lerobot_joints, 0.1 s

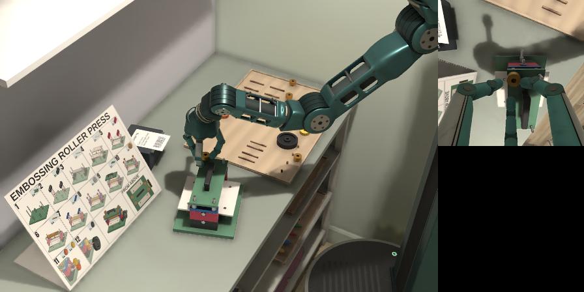R joints -17 42 73 -30 -87 -135, 621 111 145, 0 0 -100, -83 56 0, 36, tips 0 -25 152, 24 14 153, -22 13 152. Torso joints 695. Base. Camera 451 1415 1303, 7 -76 -65, -99 -10 1
{"j1.pos": -17.4, "j2.pos": 41.7, "j3.pos": 72.9, "j4.pos": -30.2, "j5.pos": -87.4, "j6.pos": -134.8, "grip.pos": 24, "thumb_x.pos": 0.0, "thumb_y.pos": -25.5, "thumb_z.pos": 152.0, "index_x.pos": 24.0, "index_y.pos": 13.9, "index_z.pos": 152.7, "middle_x.pos": -22.2, "middle_y.pos": 12.8, "middle_z.pos": 152.0, "t1.pos": 695.4, "forward.pos": 0.0, "left.pos": 0.0, "turn_left.pos": 0.0}

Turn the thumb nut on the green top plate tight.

{"j1.pos": -18.1, "j2.pos": 45.9, "j3.pos": 64.3, "j4.pos": -30.6, "j5.pos": -84.0, "j6.pos": -132.1, "grip.pos": 23, "thumb_x.pos": 0.0, "thumb_y.pos": -25.6, "thumb_z.pos": 152.0, "index_x.pos": 21.9, "index_y.pos": 12.9, "index_z.pos": 152.1, "middle_x.pos": -22.4, "middle_y.pos": 12.8, "middle_z.pos": 151.9, "t1.pos": 695.4, "forward.pos": 0.0, "left.pos": 0.0, "turn_left.pos": 0.0}
